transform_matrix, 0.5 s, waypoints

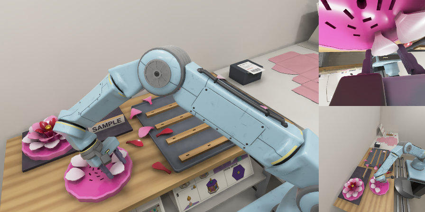R 451 363 49, -38 -29 -88, 51 -86 6, 52. Base. Camera -27 386 615, 74 -32 -59, -45 -89 -8
matrix: 0.770 0.514 -0.379 0.451 0.430 -0.856 -0.287 0.363 -0.472 0.059 -0.880 0.049; gripper: 0.052
base: 0.000 0.000 0.000

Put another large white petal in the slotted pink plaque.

matrix: 0.770 0.513 -0.380 0.451 0.430 -0.856 -0.286 0.363 -0.472 0.056 -0.880 0.042; gripper: 0.043
